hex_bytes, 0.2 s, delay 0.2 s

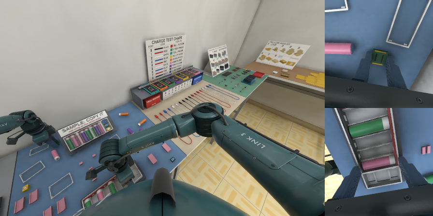R -151 517 155, 0 100 0, -64 -1 77, 73. L -602 549 324, 0 100 1, -64 -1 77, 27. Base. Head 0 41. Camera 564, 0 66 75, 100 0 0

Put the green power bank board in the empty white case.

6A378C759800800800B447CA7A8607800800800C6E800800800800800
